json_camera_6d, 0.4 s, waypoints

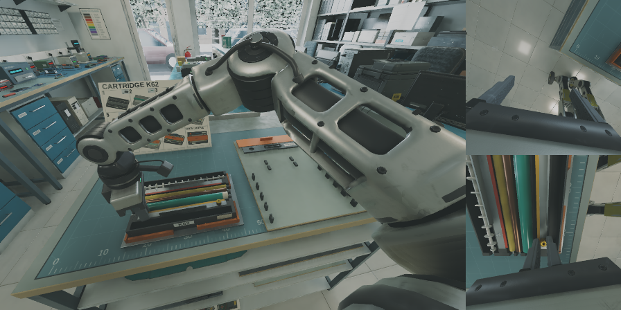R -225 146 416, 0 80 60, 43 54 -72, 13. L -478 158 136, 0 80 60, 91 -25 34, 110. Base. Head -25 37. Camera 428, 0 -80 -60
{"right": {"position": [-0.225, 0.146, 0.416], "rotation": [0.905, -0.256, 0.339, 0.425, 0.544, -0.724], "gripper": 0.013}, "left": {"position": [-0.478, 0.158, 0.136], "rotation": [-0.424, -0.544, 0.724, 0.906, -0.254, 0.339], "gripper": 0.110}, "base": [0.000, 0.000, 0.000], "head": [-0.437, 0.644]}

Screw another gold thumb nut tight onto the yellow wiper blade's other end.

{"right": {"position": [-0.225, 0.145, 0.417], "rotation": [0.923, -0.233, 0.307, 0.386, 0.556, -0.736], "gripper": 0.009}, "left": {"position": [-0.478, 0.158, 0.136], "rotation": [-0.424, -0.544, 0.724, 0.906, -0.254, 0.339], "gripper": 0.110}, "base": [0.000, 0.000, 0.000], "head": [-0.437, 0.644]}
